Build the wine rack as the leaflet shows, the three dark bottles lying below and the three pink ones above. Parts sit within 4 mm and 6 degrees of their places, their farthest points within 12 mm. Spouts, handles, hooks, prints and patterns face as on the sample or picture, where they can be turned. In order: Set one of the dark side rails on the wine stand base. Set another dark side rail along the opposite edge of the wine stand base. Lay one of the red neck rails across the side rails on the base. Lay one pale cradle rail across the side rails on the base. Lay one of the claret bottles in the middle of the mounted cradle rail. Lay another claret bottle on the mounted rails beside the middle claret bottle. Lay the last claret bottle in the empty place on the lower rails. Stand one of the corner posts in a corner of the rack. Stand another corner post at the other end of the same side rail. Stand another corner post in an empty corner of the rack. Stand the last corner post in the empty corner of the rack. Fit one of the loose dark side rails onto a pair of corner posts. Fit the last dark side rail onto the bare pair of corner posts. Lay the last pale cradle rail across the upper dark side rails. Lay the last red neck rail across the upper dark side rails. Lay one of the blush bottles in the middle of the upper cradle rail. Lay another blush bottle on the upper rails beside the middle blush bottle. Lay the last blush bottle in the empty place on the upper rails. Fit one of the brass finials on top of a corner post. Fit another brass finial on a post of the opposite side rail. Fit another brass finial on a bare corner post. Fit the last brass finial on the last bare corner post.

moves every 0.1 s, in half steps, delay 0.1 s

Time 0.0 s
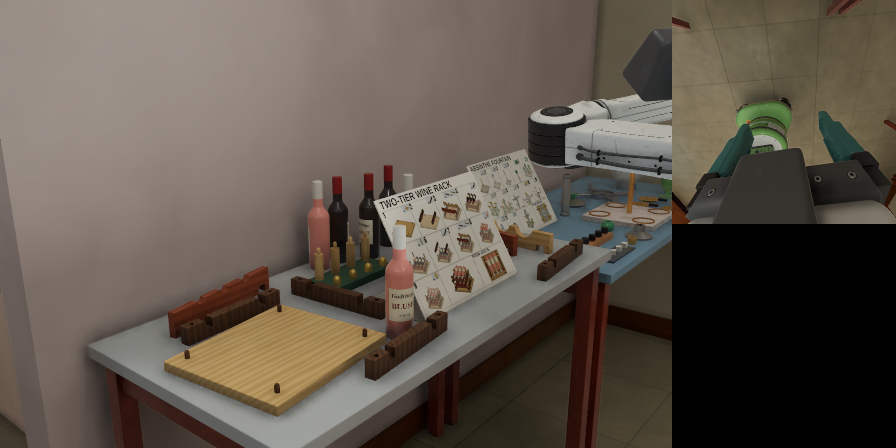C516 R677593572500600500558500581094e597547556

hold
R500496500
R500488500e500488500
R500476500e500476500
R500466500e500466500
R500456500e500456500
R500446500e500446500
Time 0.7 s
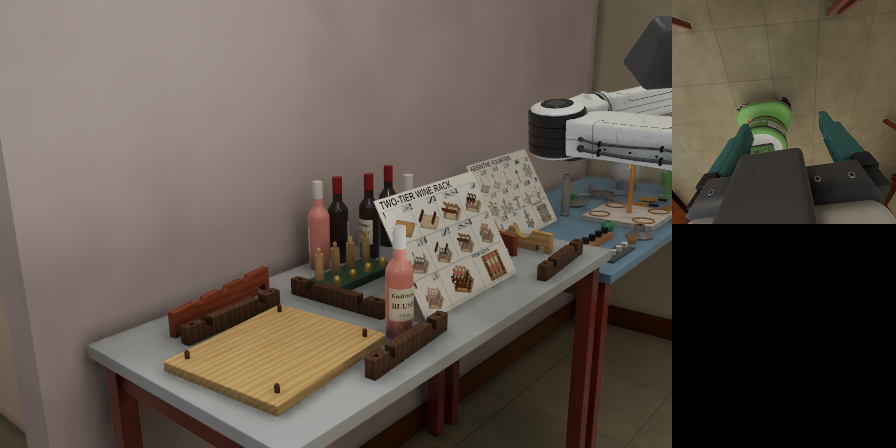C516 R677587572500600500558500581094e597540556

R500438500e502442501
R500442500e502446501
R501450498e502452501
R501452498e500454500
R500458500e500460500
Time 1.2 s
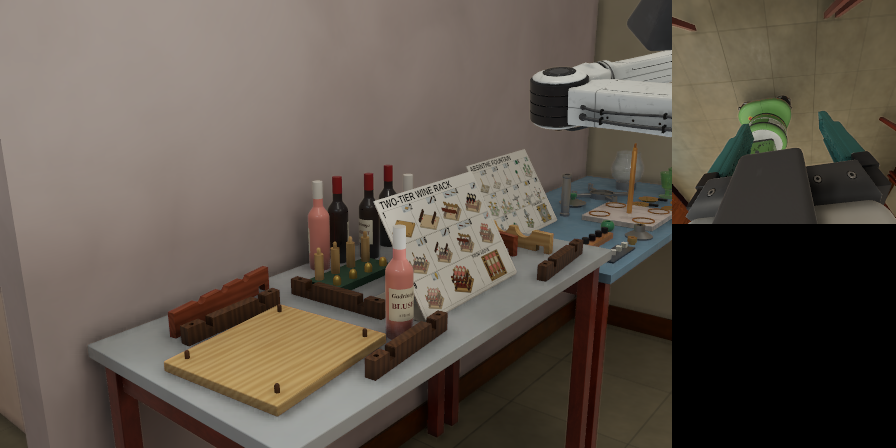C516 R677573571500600500558500581094e597526556

R500462500e500462500
R500462500e500460500
R500454500e500454500
R500450500e500452500
R500452500e500452500
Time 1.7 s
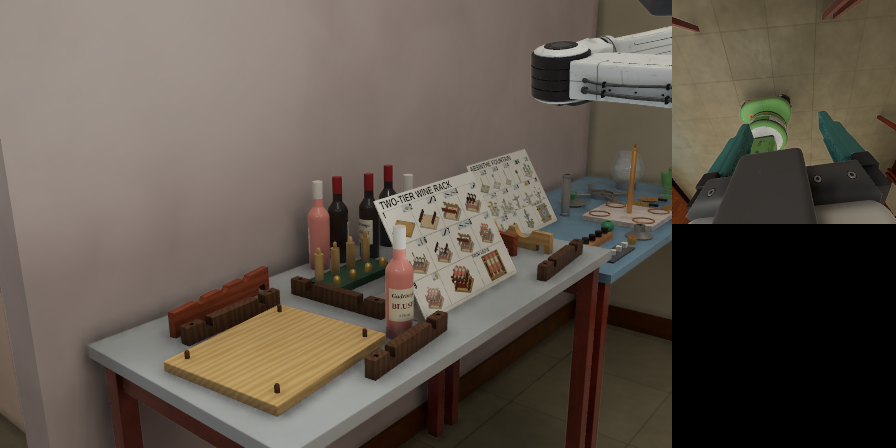C516 R677562572500600500558500581094e597515556

R501456498e500454500
R501456498e500456500
R500456500e500456500
R502458501e499456502
R502464501e499460502
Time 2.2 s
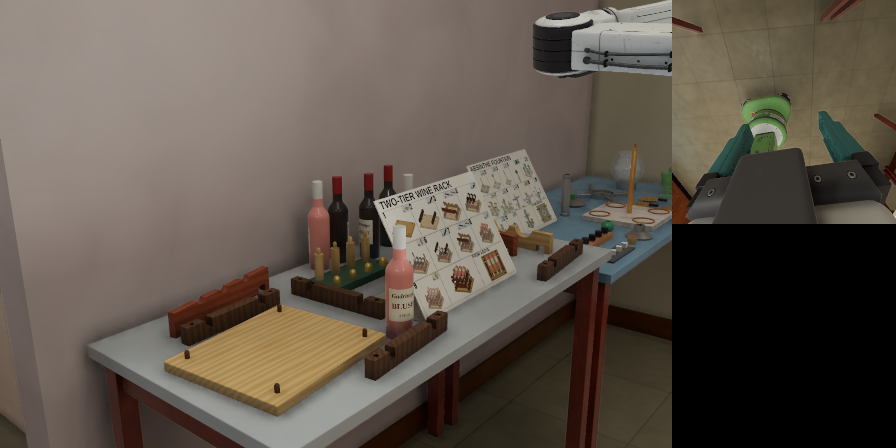C516 R677551571500600500558500581094e597506556

R500476500e498474499
R500488500
hold
hold
hold
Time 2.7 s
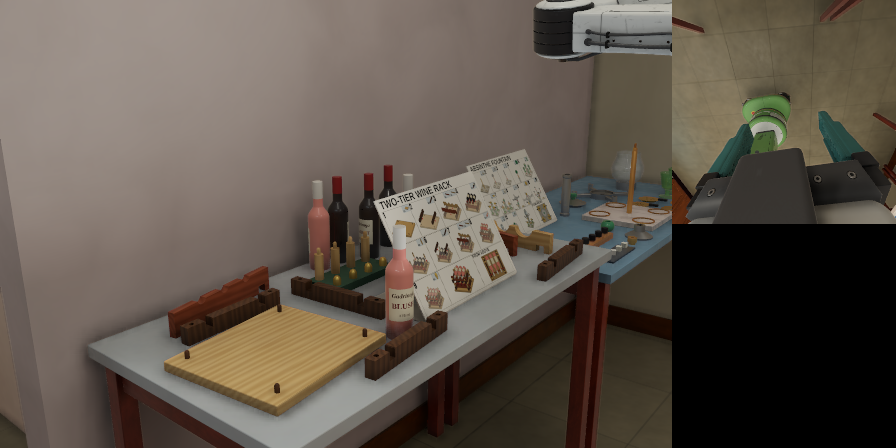C516 R677546572500600500558500581094e597500556

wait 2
B502500500
B505500499
B508500499
B510500499
B513500499
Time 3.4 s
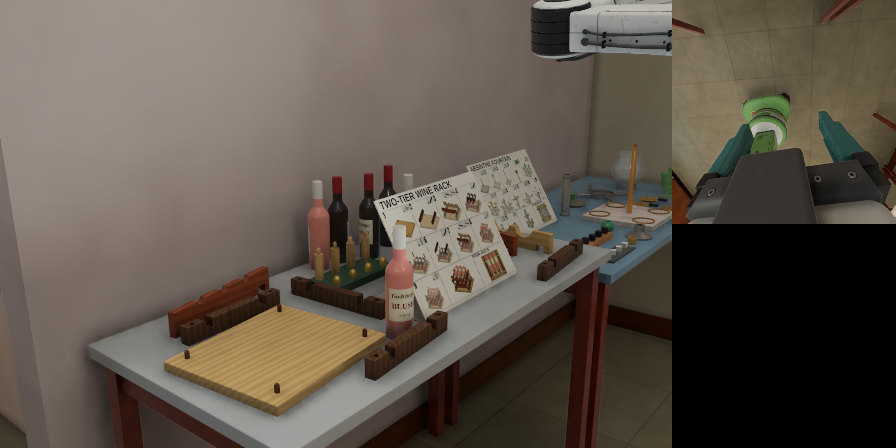C516 R676546573500600500558500581094e596500558

B516500498
B519500498
B521501497
B523501497
B525500497
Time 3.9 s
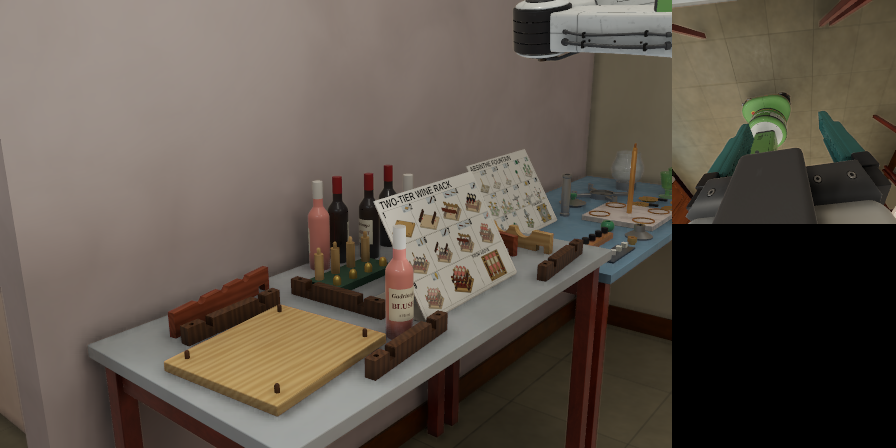C516 R668546579500600500559500581094e587500566

B528500497
B530500497
B532501497
B533501496
B535500495
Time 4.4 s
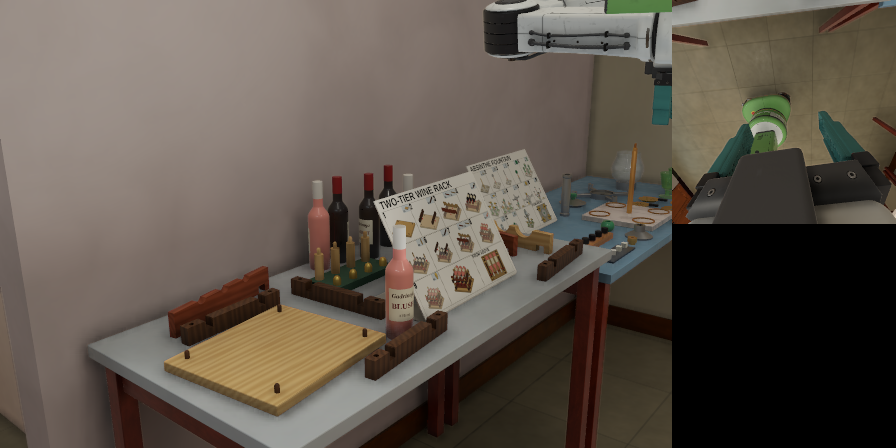C516 R657546589500600500560500580094e575500577

B536500496
B538500496
B539501496
B540501495
B540500495
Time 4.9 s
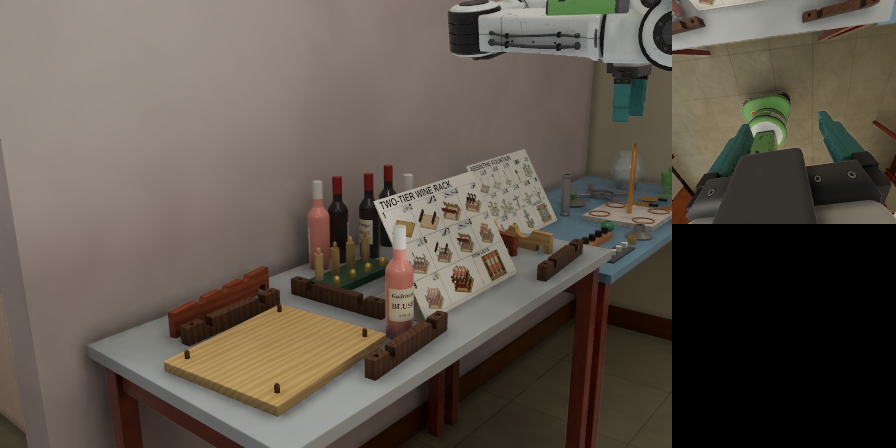C516 R642546602500600500561500579094e560500592

B541500495
B541500495
B541501495
B541501496
B541500496
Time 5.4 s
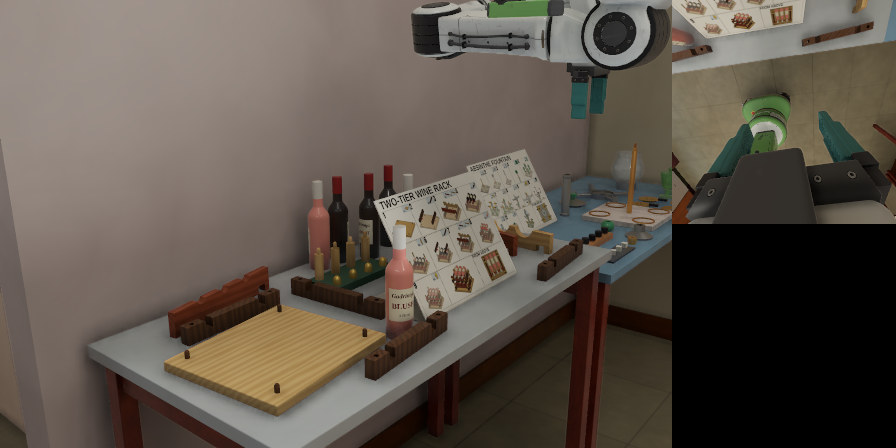C516 R627546617500600500563500578094e545500608

B541500495
B540500495
B539501496
B538501496
B537500495
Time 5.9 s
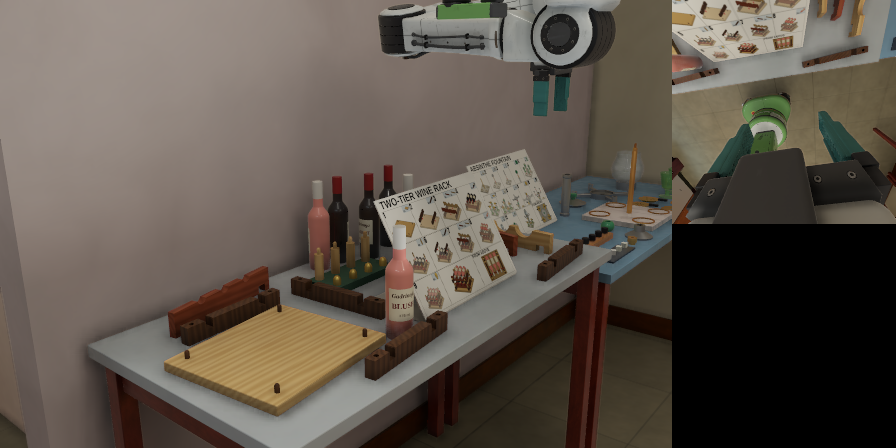C516 R612546631500600500564500577094e530500623

B536500496
B534500496
B532501496
B530501496
B529500497
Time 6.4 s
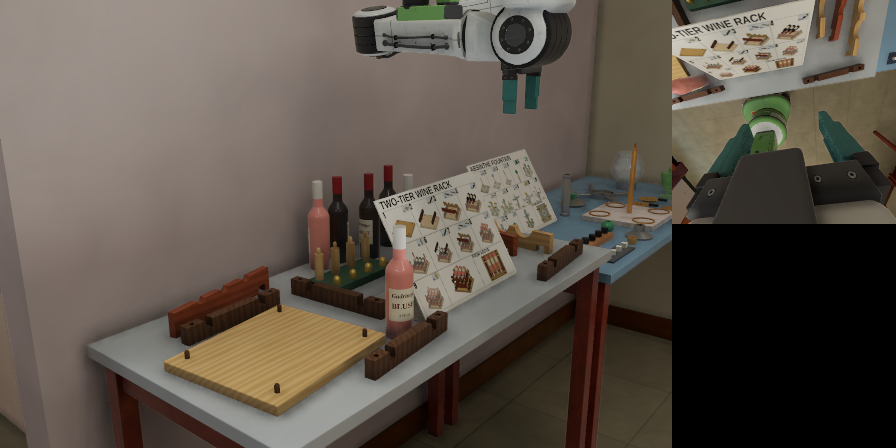C516 R600546644500600500565500576094e517500637

B527500497
B524500497
B521500498
B519500498
B517501498
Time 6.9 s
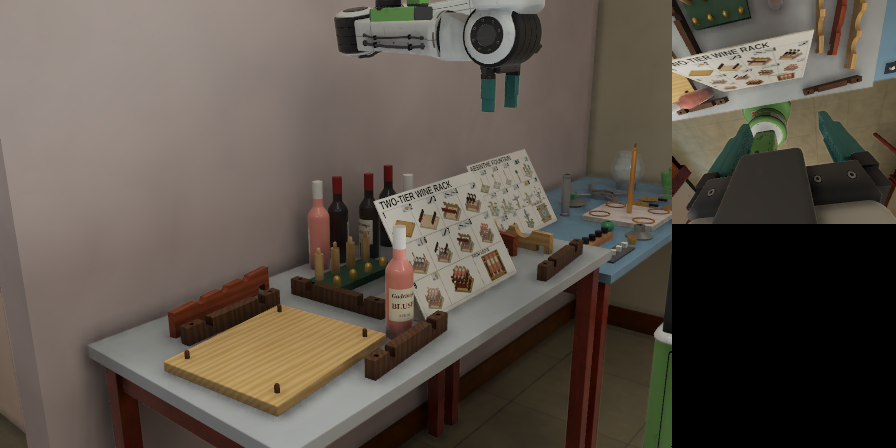C516 R591546653500600500566500575094e509500647

B514501498
B511500499
B508500499
B506500499
hold
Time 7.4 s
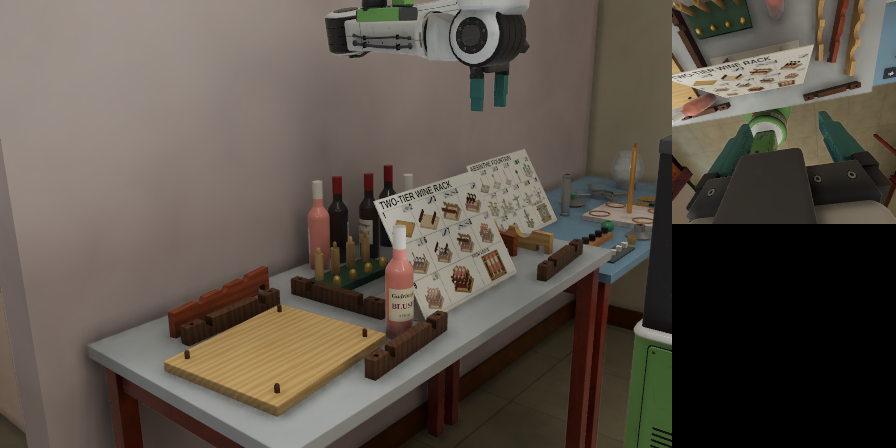C516 R586546657500600500566500575094e505500651

hold
hold
hold
R500500500500500500460
R506508502500504500460
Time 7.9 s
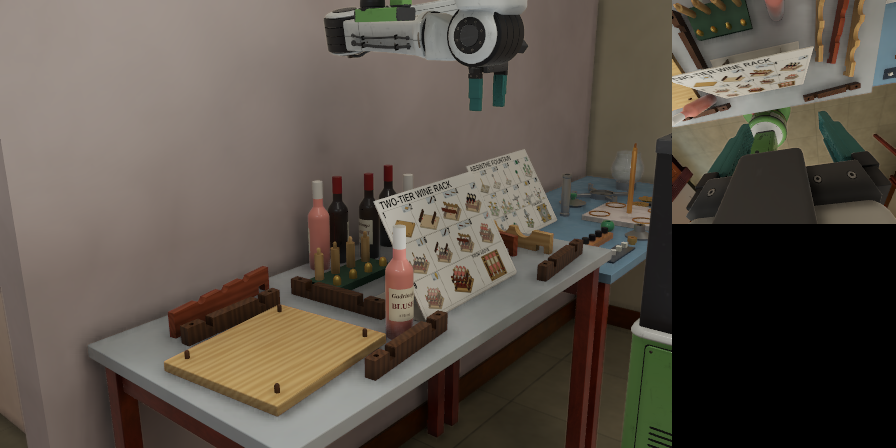C516 R586546658500600500566500575094e505500651

R511518504500508500460
R521532507500516500500
R530546510500522500460
R539562515500528500460
R547574518500534500468
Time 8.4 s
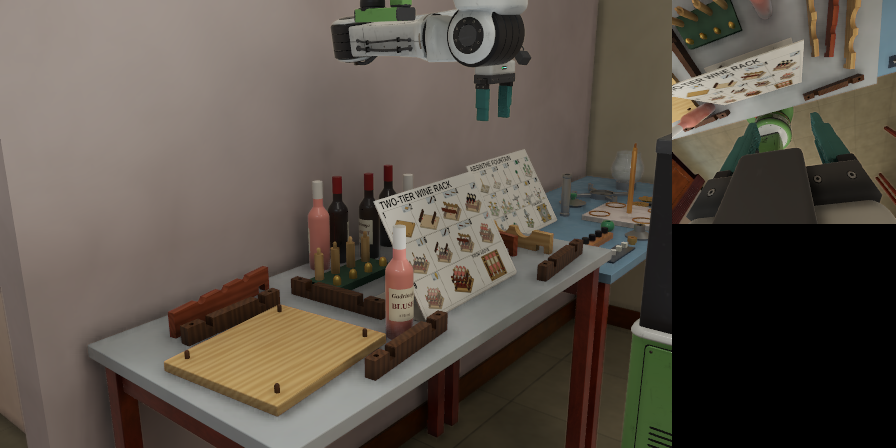C516 R592556660500600500577500563064e511506656

R551580519500538500500
R553582520501538498500e546538528
R553582520501538498500e544536525
R552582521502538501500
R553582520502538501500
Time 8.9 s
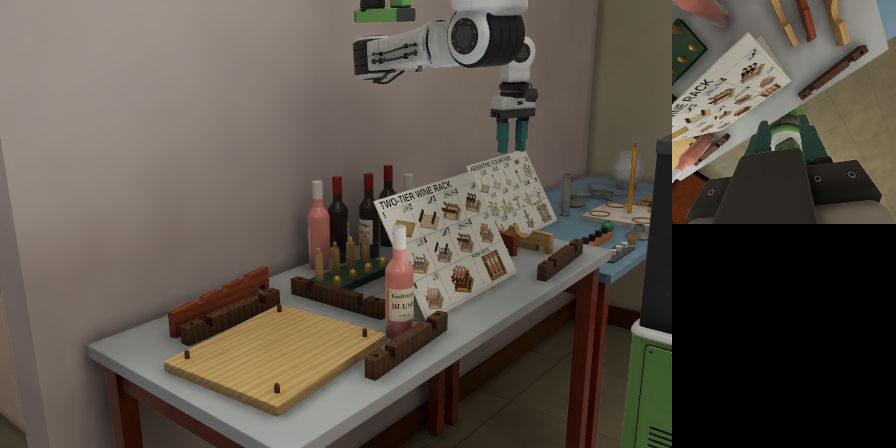C516 R606577665500600500594500534041e524517663

R553582520501538498500
R551582519501538498500
R550580521500538500500e554532516
R553580520500538500500e558528515
R553582520501538498500e558532511
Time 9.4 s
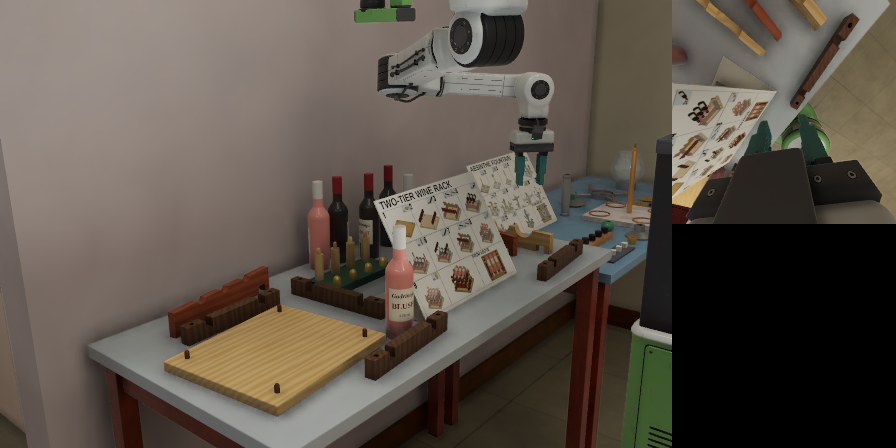C516 R619599671500600499600500499041e538527668

R553584520503538499500
R550582521503538499500
R553580520500540500500
R550580521500538500500e565532501
R551580519501538498500e568532499
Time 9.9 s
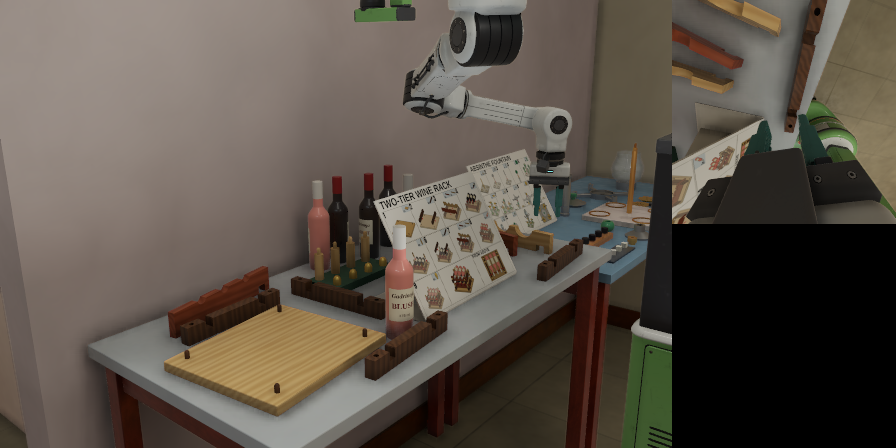C516 R631619675500600499595500468041e551536669

R549578518501536498500e565532494
R543568516500532500500
R535554514502526501500
R527538509503518499500
R517524506501512498500
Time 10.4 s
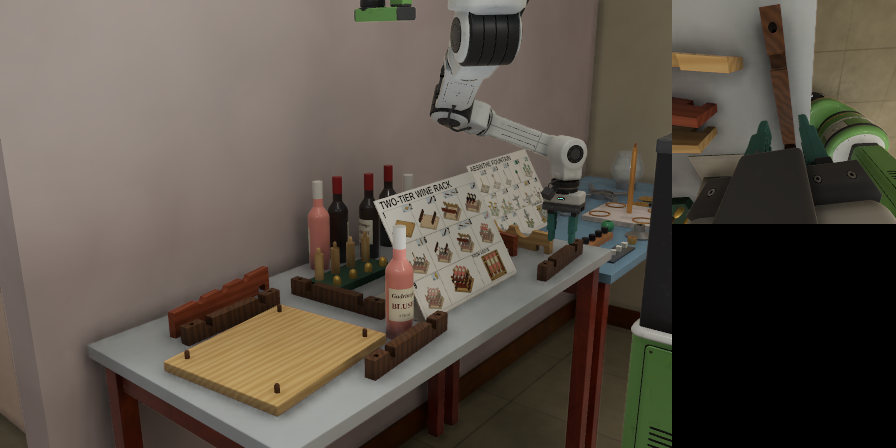C516 R643637680499600500581500442041e569544667

hold
R502502501
hold
hold
R500500500
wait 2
R498502499
R496506499
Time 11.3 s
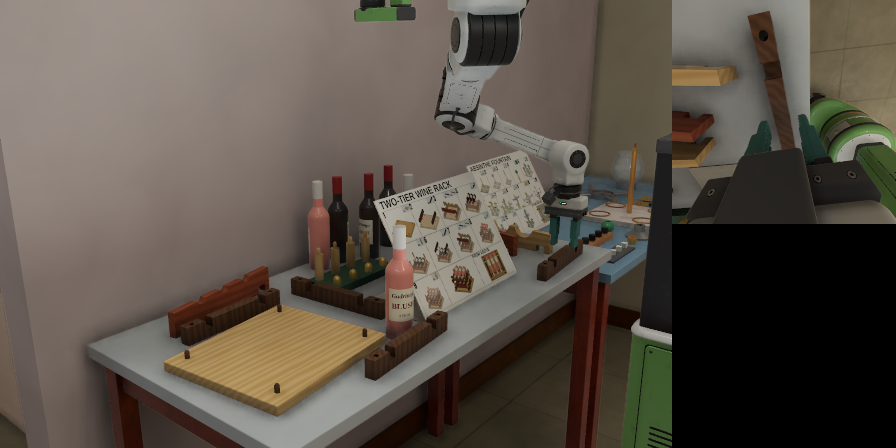C516 R644639680500600500580500440041e570545666

R496518499
R496530501
R498538499
R498538499
R500528500
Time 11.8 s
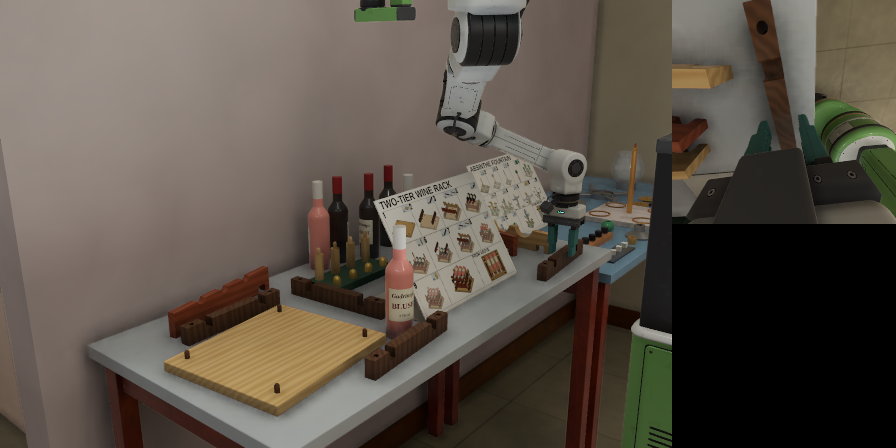C516 R643646680500600500580500440041e571550664

R500516500e509502499
R500506500e506496502
Re501498503
hold
hold
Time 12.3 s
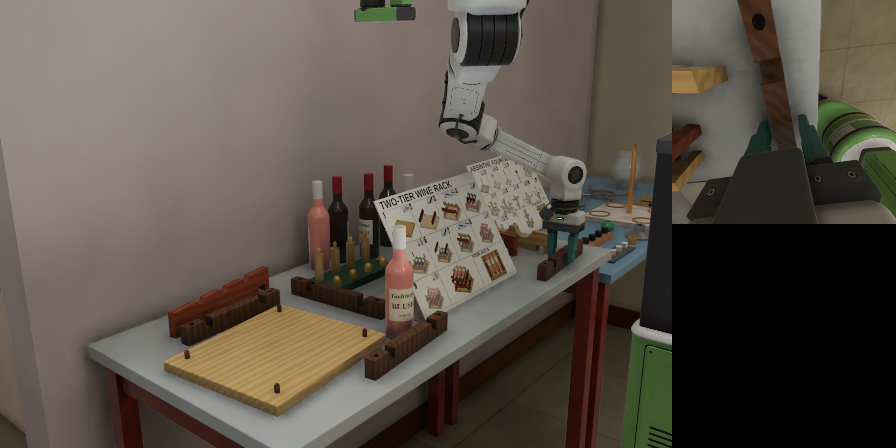C516 R643649680500600500580500440041e572550664

hold
R500500500502500501460
hold
hold
hold
hold
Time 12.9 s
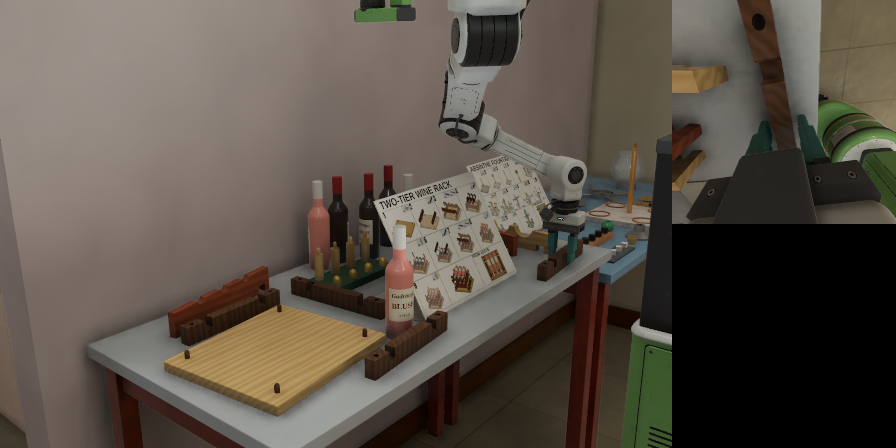C516 R643649680500600501580501440034e572550664

hold
hold
hold
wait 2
Re496508494
Re491524484
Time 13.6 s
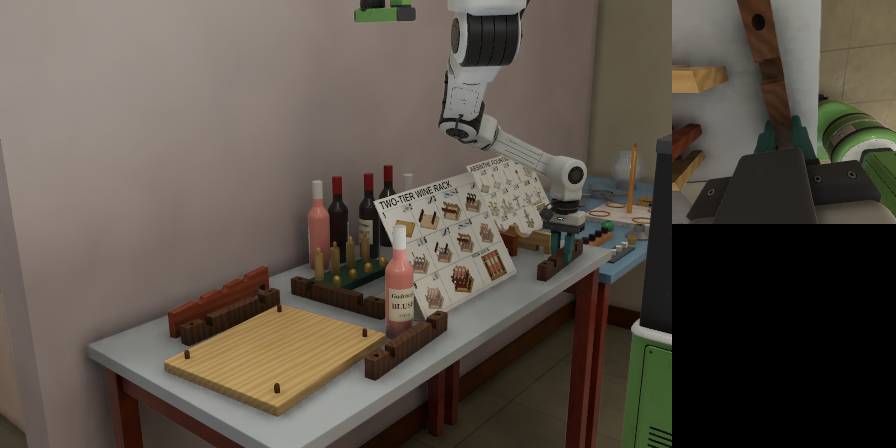C516 R643649680500600501580500440023e572551663

Re488534479
Re487538475
R500498500e489536475
R498490499e488520485
R494478498
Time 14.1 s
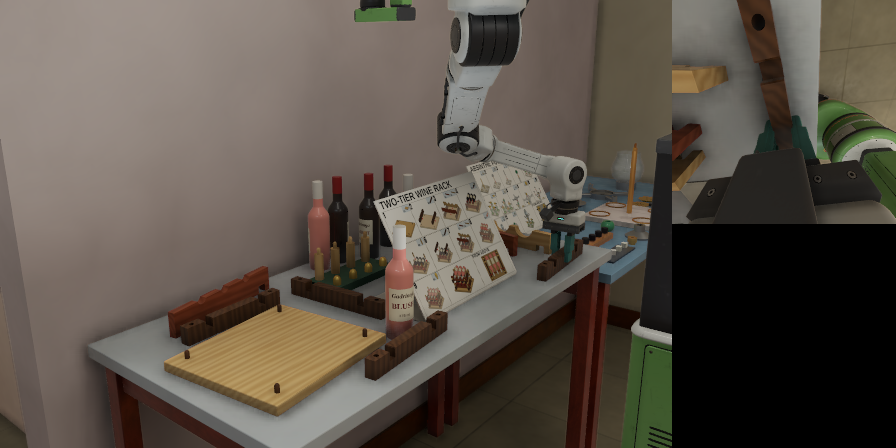C516 R643649680500600500580500440023e570558658

R485458499
R477438499
R465420499
R453410497e435462516
R441408495e426458513
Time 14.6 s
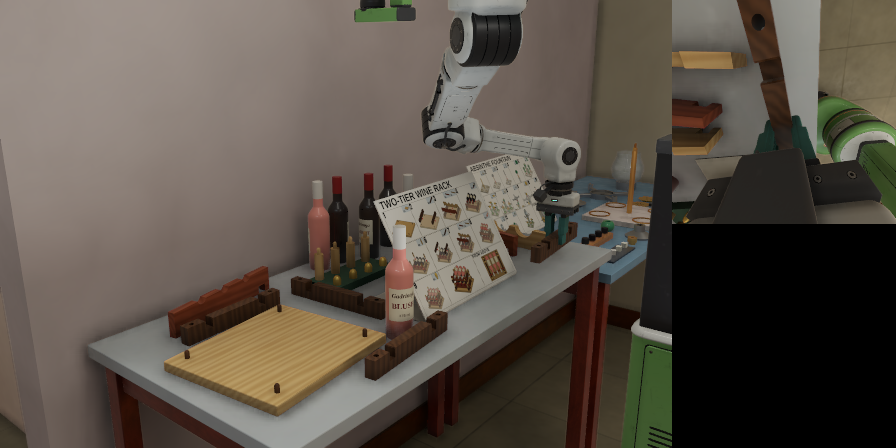C516 R635632680500600501580501440023e557553661

R435408493e423460508
R429412493e422462501
R424414494e421460497
R422414493e420456492
R423414491e422456489
